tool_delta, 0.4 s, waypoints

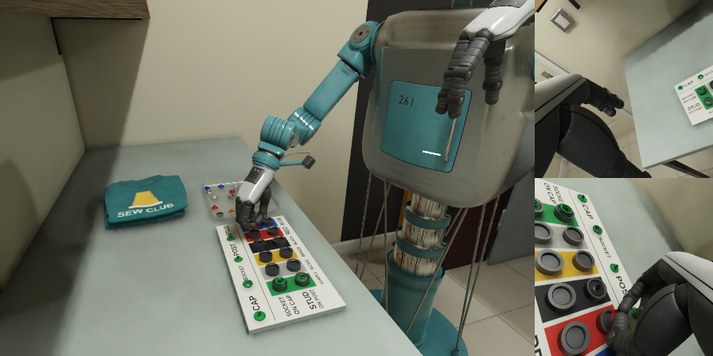R -30 395 614, -2 100 -3, -61 -4 -79, 0, tips 18 37 107, 19 52 108, 7 44 69. L 272 80 435, 0 100 0, 83 0 56, 96, tips 15 12 123, 21 -106 124, 4 -106 125. Base. Camera 429, 0 41 91, 100 0 0

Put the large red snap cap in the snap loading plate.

R501499505500500500500t500502499i501498499m500500500 L500500500 B500500500
